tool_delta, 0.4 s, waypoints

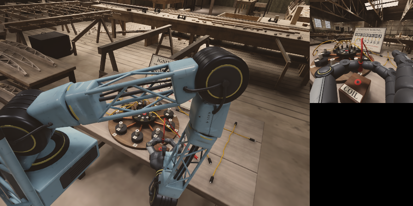R 80 628 618, 4 -1 100, 100 0 -4, 5, tips 0 -17 156, 30 95 177, 0 11 159, -30 95 176. Base. Camera 1621, 3 56 83, 100 -6 0

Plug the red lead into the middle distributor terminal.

R474497500500499500495t500515490i500500500m500476485r500501499 B500500500
